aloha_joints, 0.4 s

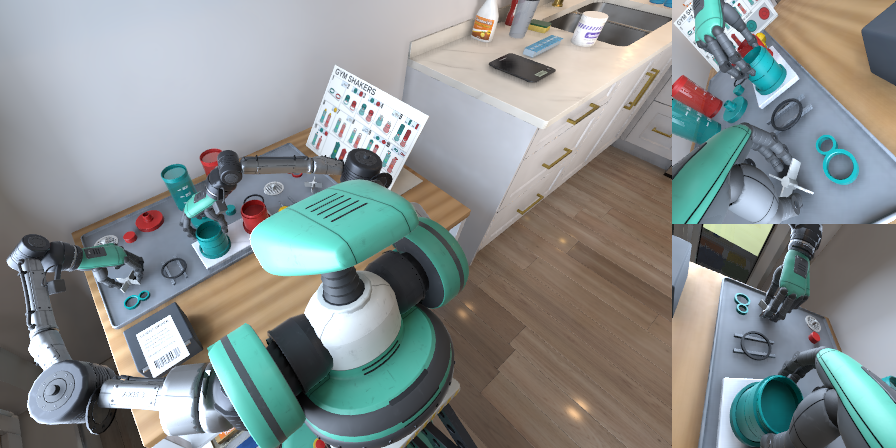R joints 115 16 -77 87 85 -69 13, 568 115 86, -1 0 -100, 51 86 -1, 65, tips 14 6 124, 25 86 125, 6 87 125, -10 42 57, -21 41 52. L joints 107 57 -74 64 120 -94 -80, 605 346 26, 0 -1 -100, -1 100 -1, 33, tips 15 -23 124, 24 -71 126, 6 -71 125, -10 -40 66, -22 -39 59. Torso joints 84. Base. Camera -116 193 786, 53 -39 -75, -61 -79 -2
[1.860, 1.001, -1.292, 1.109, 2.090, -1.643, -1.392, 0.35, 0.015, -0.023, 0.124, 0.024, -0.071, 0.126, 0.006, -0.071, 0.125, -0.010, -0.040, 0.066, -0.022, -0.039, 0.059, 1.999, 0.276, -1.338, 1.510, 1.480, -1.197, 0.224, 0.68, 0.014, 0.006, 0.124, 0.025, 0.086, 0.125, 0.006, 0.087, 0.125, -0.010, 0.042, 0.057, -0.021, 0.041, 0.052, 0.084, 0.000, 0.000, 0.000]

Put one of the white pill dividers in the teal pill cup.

[1.862, 1.001, -1.292, 1.107, 2.089, -1.644, -1.391, 0.35, 0.015, -0.023, 0.125, 0.024, -0.071, 0.126, 0.006, -0.071, 0.126, -0.010, -0.040, 0.066, -0.021, -0.039, 0.059, 2.109, 0.183, -1.456, 1.596, 1.160, -1.450, 1.153, 0.52, 0.017, 0.039, 0.120, 0.022, 0.068, 0.124, 0.006, 0.070, 0.122, -0.010, 0.044, 0.056, -0.021, 0.042, 0.051, 0.084, 0.000, 0.000, 0.000]
